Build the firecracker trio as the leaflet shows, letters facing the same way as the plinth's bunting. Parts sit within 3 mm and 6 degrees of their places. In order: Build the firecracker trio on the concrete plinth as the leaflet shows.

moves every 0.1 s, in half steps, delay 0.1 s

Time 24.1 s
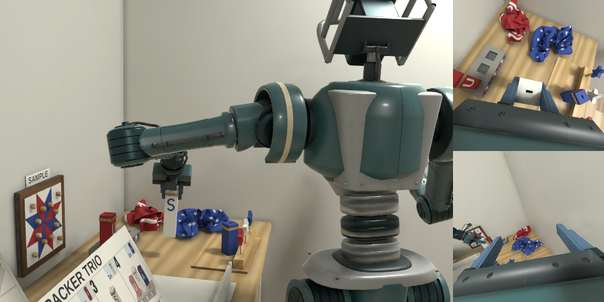C509 R588554666409507541542510590110e654591583 L460596610490579560599504512038e451543504

L454498513501462503500
L455498514501462503500
L455498514502464501500
L456500512502464501500
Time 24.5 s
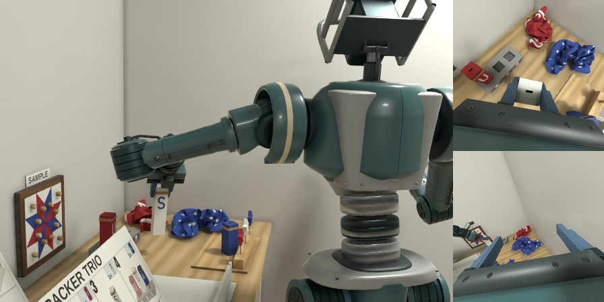C509 R588554666409507541542510590110e654591583 L450596613472579555592505539038e453552509

L456498509501464503500
L456498509501464503500
L455498511501462503500
L456500512499462502500
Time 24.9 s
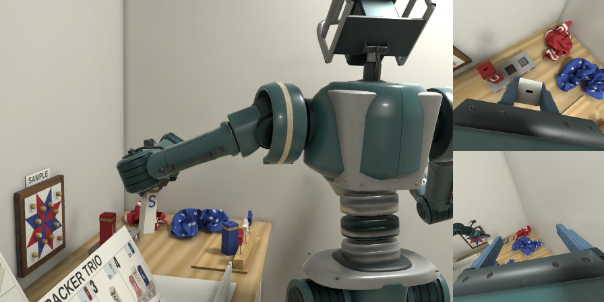C509 R588554666409507541542510590110e654591583 L440596615458578546578506562038e456559516

L457498510499464502500
L457498510501464503500
L458500509501462503500
L458502509499462502500e513504551
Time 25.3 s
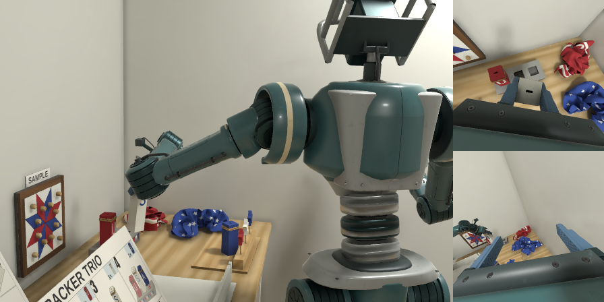C509 R588554666409507541542510590110e654591583 L431596617446578532558507581038e459563527

L458502509499464502500e506490550
L458504509500464504500e505486551
L460506510501464503500e510488552
L466510508499468502500e511486550
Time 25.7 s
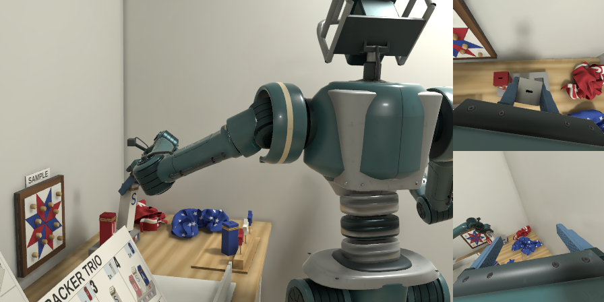C509 R588554666409507541542510590110e654591583 L422597619438577515533508594038e461561538

L471514507499474502500e509484542
L480518503499482502500e507490529
L487520502500490500500e505494516
L495514502500496500500
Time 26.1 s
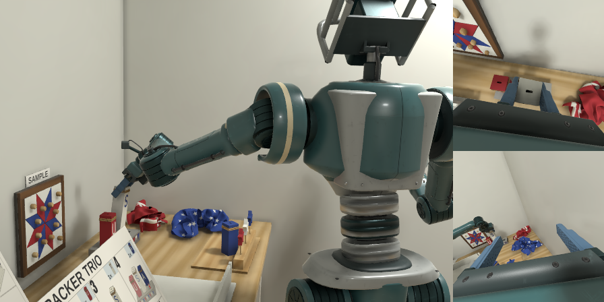C509 R588554666409507541542510590110e654591583 L416600620436577504516509598038e463559544

hold
hold
hold
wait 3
L500502500
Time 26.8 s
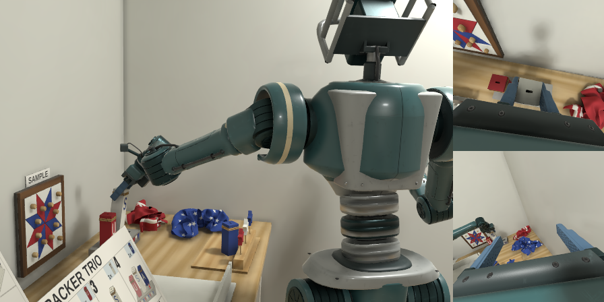C509 R588554666409507541542510590110e654591583 L416602621436577503516509598038e463559545

L500506500
L500510500e499496502
L499510502e498494503
L499510502e498494503
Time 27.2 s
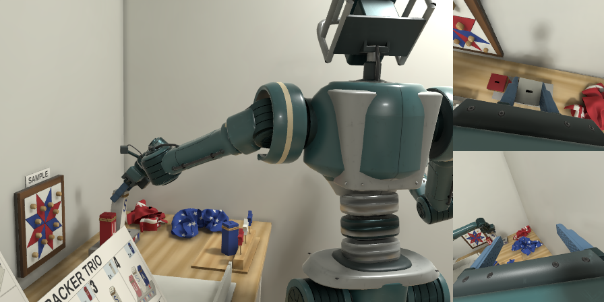C509 R588554666409507541542510590110e654591582 L416603621436576503515509598038e463558545

L500510500e499498502
L502508501e499498502
L507506504e500496504
L507504504e498494503
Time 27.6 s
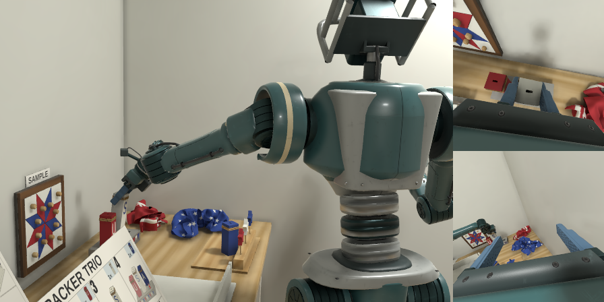C509 R588554666409507541542510590110e654591582 L416605621436576503515509598038e463558545

L502506501e498494503
L498508499502500497500e497496498
L495506497504498493500e495496493
L494506494507500492500
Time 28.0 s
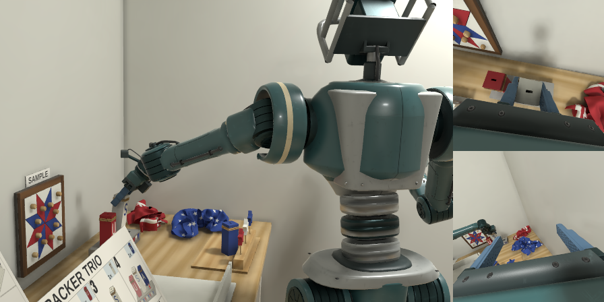C509 R588554666409507541542510590110e654591583 L416607621437578503515508599038e462557545

L494506494507500492500
L493504496504500493500
L493504496504500493500
L494506494506500494500
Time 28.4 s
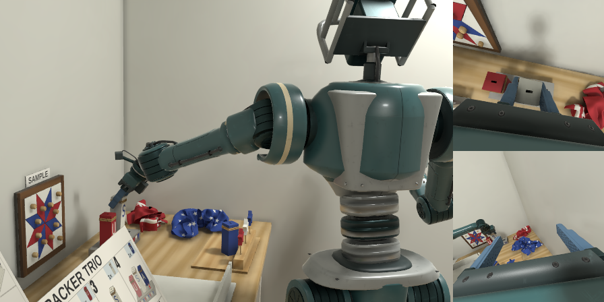C509 R588554666409507541542510590110e654591583 L414608620441581506516503599038e461557543

L494506494506500494500
L493504496504500493500
L495506497
L498510499
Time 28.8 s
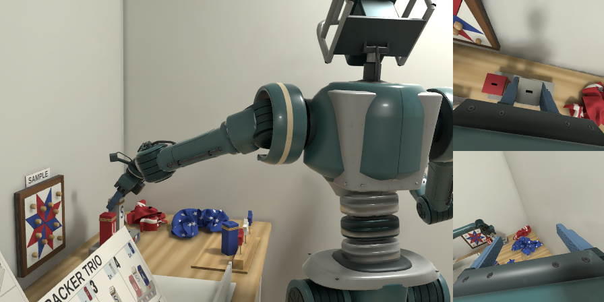C509 R588554666409507541542510590110e654591583 L413609619445583509516500599038e460557541

L500512500
L501510498
L501516498
L500518500500500500500
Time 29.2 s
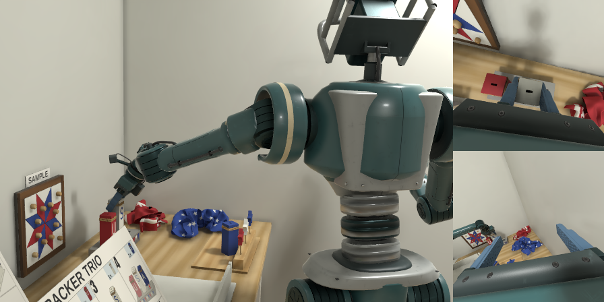C509 R588553666409507541542510590110e654591583 L413610619444583509516499599038e460557541

L499502502
L500502500
hold
hold
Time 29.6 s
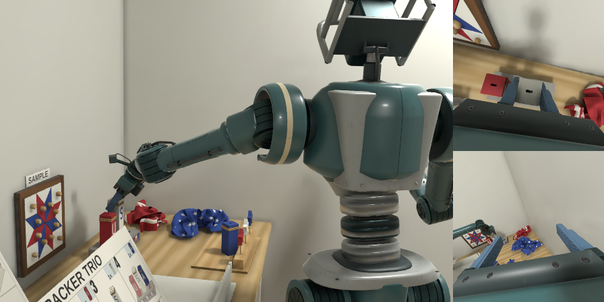C509 R588554666409507541542510590110e654591583 L413610619444583509516499599038e460557541

hold
hold
L500502500500500500510
hold
hold
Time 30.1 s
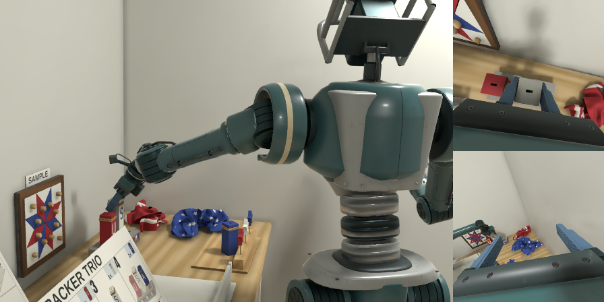C509 R588554666409507541542510590110e654591583 L413610619444582509516499599048e460557541

hold
hold
L505488498
L513472498
L526458499500498500500
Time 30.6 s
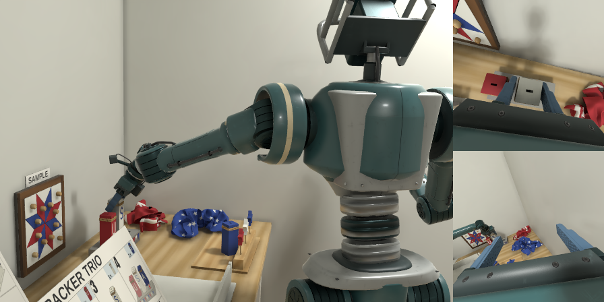C509 R588554666409507541542510590110e654591583 L414609619444582509516499599048e459556540

L545450498500494500503
L570460498498486499500
L593480498499480497500
L607498501499476497500e515508527
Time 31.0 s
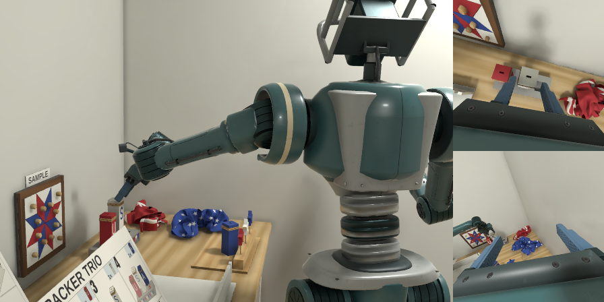C509 R588553666409507541542510590110e654591583 L426600618444583505509500600051e459556541

L610506500501474498503e514498536
L610506500501474498500e514488540
L612508501499474497500e517484547
L612508501499474497500e520482553
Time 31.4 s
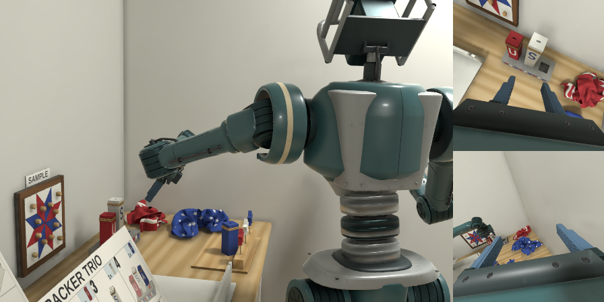C509 R588553666409507541542510590110e654591583 L449600618445583496491499600054e462554548

L612508501499474497503e524480555
L612506501499474497500e530480556
L610506500501474498500e535480556
L610506500501476498500e537478556
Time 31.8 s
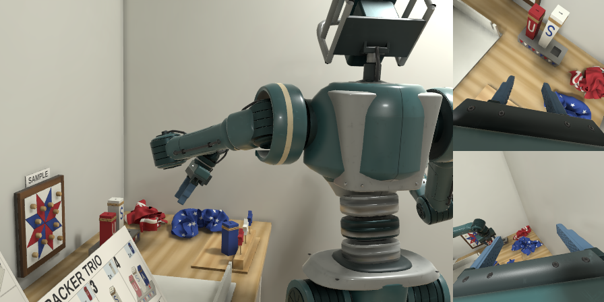C509 R588553666409507541542510590110e654591583 L473602618448584485472500596057e469550560

L612506501500476496504e544478560
L610506500500474496500e550478558
L610508500501474498500e555476557
L600512497501476498500e554474551
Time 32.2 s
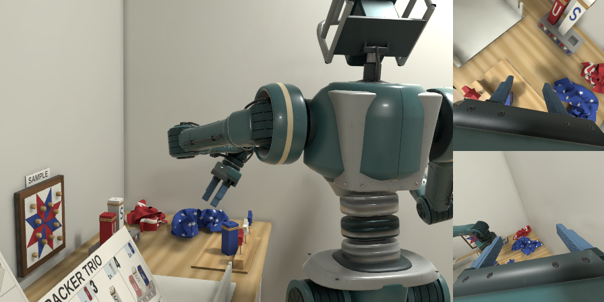C509 R588553666409507541542510590110e654591583 L496603618453585476455500589061e479545573

L587516497501480498500e550480542
L562520496501484498500e537486528
L535522495501490498500e522496515
L516516495501494498500e509502505
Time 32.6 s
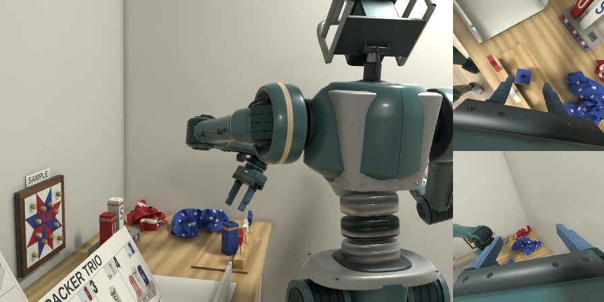C509 R588554666409507541542510590110e654591583 L513607617457585471443499582061e487542579

hold
L501502498
hold
hold
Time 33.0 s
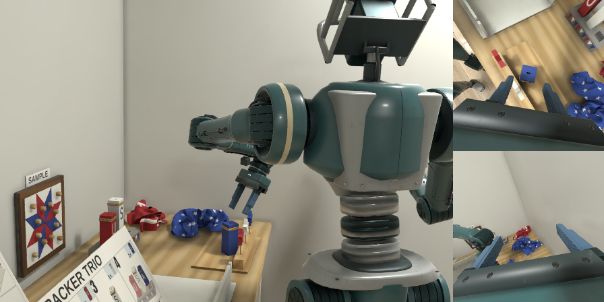C509 R588554666409507541542510590110e654591583 L514608616458586470442500581061e487542579

L499502502
L493512496
L487524490
L481538485498502499500
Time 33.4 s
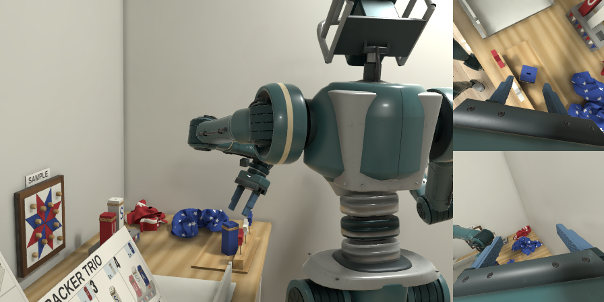C509 R588554666409507541542510590110e654591583 L513611615458586470442500581061e487543579

L479546484
L478548483
L478542485
L482534487
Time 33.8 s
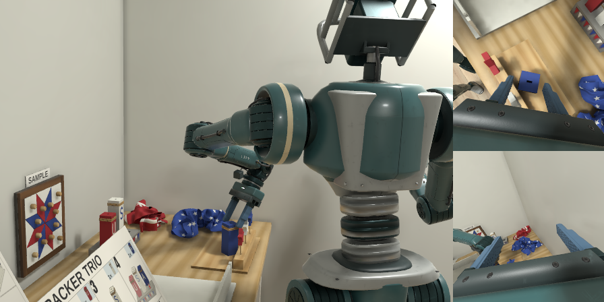C509 R588554666409507541542510590110e654591583 L508621612458586470442501582061e484548576

L489524491
L494514494
L498504499
hold
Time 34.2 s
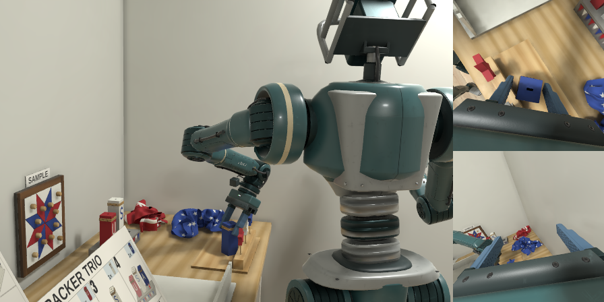C509 R588554666409507541542510590110e654591583 L506624611458586470442501582061e483549575

L500498500500500500468
hold
hold
hold
hold
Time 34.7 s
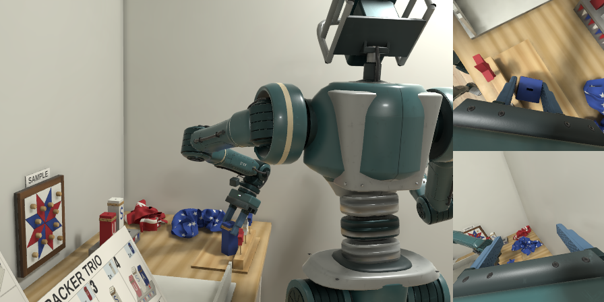C509 R588554666409507541542510590110e654591583 L506624611458586470442500582038e483549575

hold
hold
hold
L499484502
L496466502
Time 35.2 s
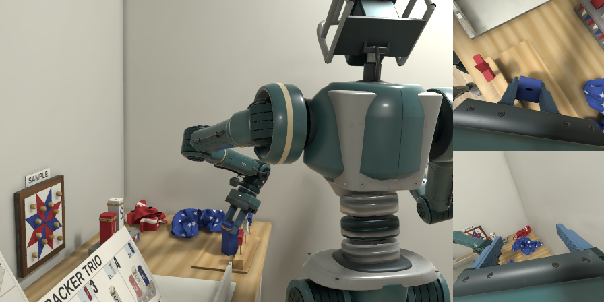C509 R588554666409507541542510590110e654591583 L506623611458586470442501582038e483549575

L481446505500504500500
L463440509500510500500
L437446517497516501500
L415460523495520502500
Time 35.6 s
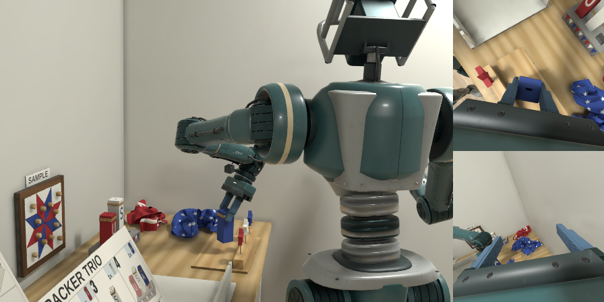C509 R588554666409507541542510590110e654591583 L499611613456586473448501586038e477542572

L402478527495524502500
L397490527496526502500
L397496527496526502500
L397496527496526502500
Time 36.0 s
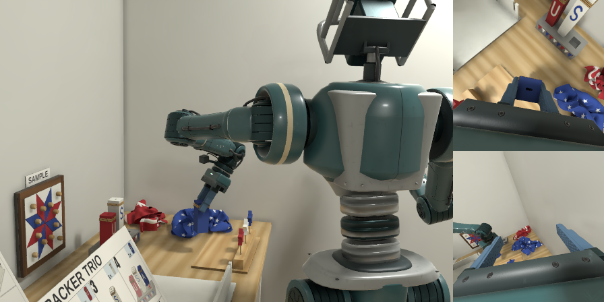C509 R588554666409507541542510590110e654591583 L477608619451584478465504593038e471538568

L399496528496526502500
L398496530496526502500
L396498529497526505500
L399498528497526505500
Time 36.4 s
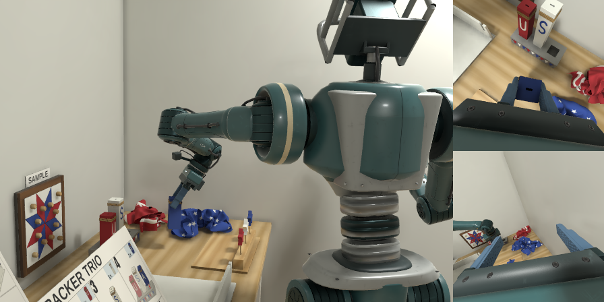C509 R588554666409507541542510590110e654591583 L455608625446583485483506598038e468536564

L399496528498526503500e492494493
L399496528498526503500e497496498
L401500529498526503500
L405504529496526502500
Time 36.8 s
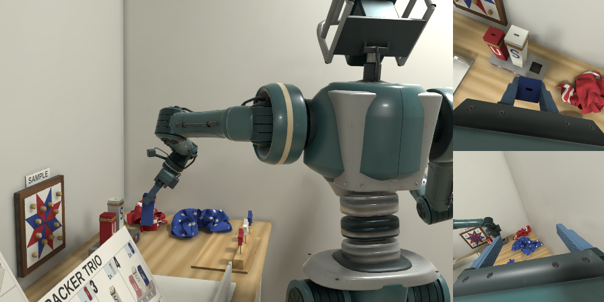C509 R588553666409507541542510590110e654591583 L433607631442581494501508600038e468536564

L417512524498522503500
L434520520498518503500
L462526515499512502500
L483524509502506501500
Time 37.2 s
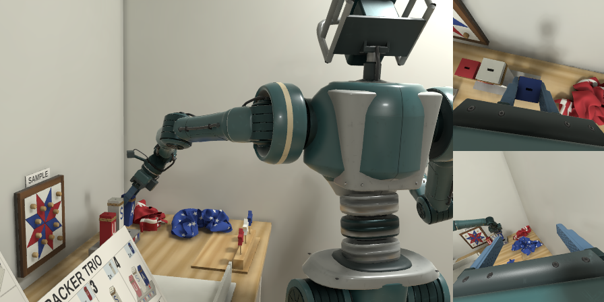C509 R588554666409507541542510590110e654591583 L419611635440580500514510598038e472541567

L495516504
hold
L502502501
hold
hold
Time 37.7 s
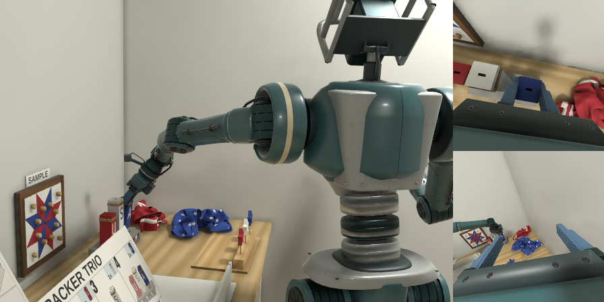C509 R588554666409507541542510590110e654591583 L418613636440580502515509598038e473543568

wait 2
L503502499
L503508499498500499500
L501510498
L500512500
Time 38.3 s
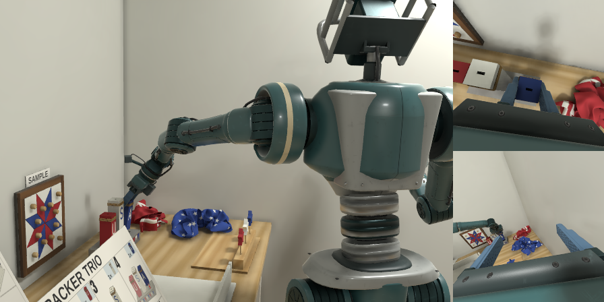C509 R588554666409507541542510590110e654591583 L419615636440580501515510598038e473543568

L498510499
L500510500
L503508502
L507506504
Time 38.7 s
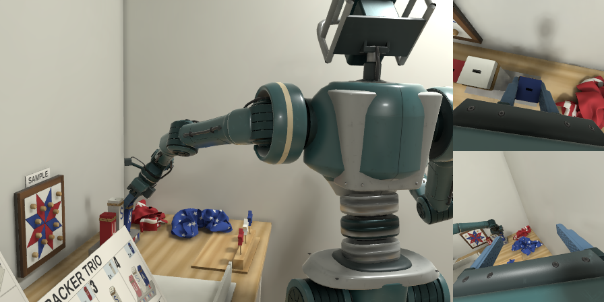C509 R588554666409507541542510590110e654591583 L418617636440580501515510598038e475545569

L507506504
L503508502501500498500
L502512501503500495500
L498512499504502493500
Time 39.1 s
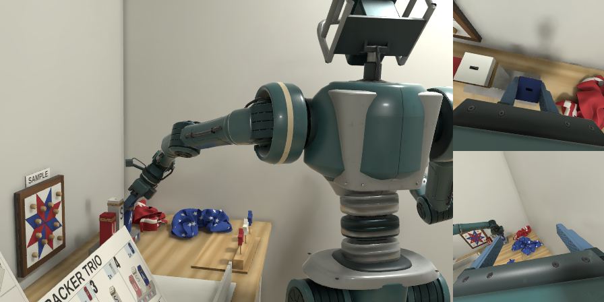C509 R588554666409507541542510590110e654591583 L419618636440580502515509598038e476546569

L498508496506502490500
L496508495509500489500
L496508495506500490500
L496508495506500490500
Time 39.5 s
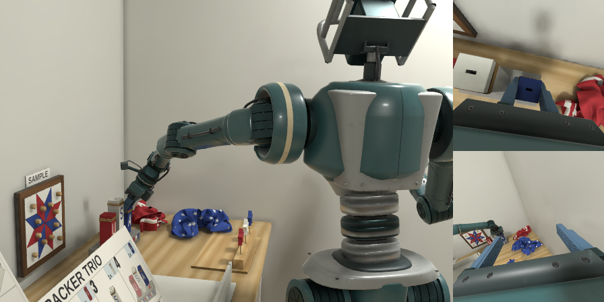C509 R588554666409507541542510590110e654591583 L418620635446584506516503599038e473546567

L496508495505500491500
L498508496503500495500
L501510498
L500510500
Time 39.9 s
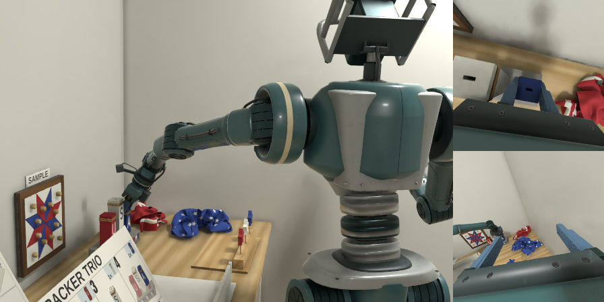C509 R588554666409507541542510590110e654591583 L417622634449586508516500599038e472547566

L500512500
L500516500
L502518501
L500502500
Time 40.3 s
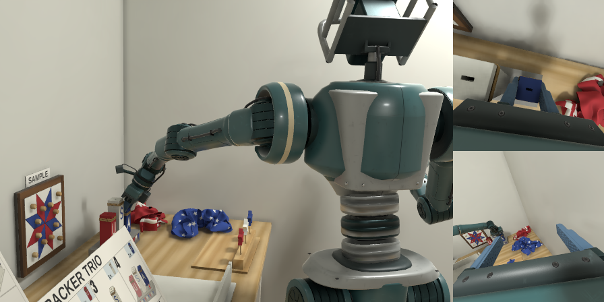C509 R588553666409507541542510590110e654591582 L417622634449586508516500599037e473547566

hold
L500500500
hold
hold
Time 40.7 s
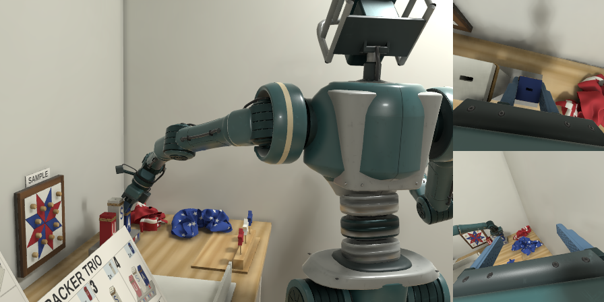C509 R588554666409507541542510590110e654591583 L417622634449586508516500599038e472547566

hold
L502500501501500498510
hold
L500500500500500500500
hold
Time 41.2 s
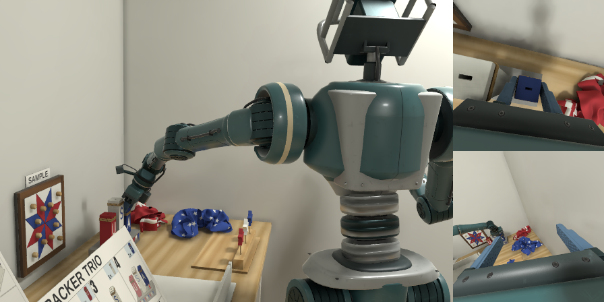C509 R588554666409507541542510590110e654591583 L417622635450586508516500599048e472547566

L501494498
L503476499
L505456498
L511436497500502500500
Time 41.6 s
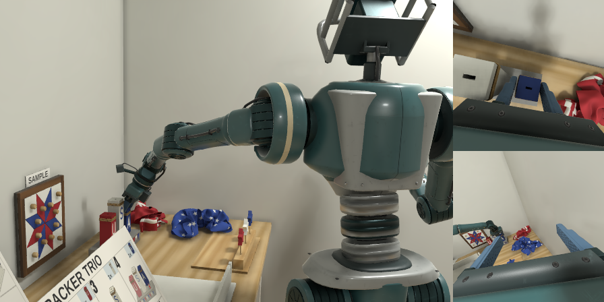C509 R588554666409507541542510590110e654591583 L418619635449586508516500599048e469543564

L520422493500506500500
L537416484500514500500
L553422475500522500500
L567440467498528499500
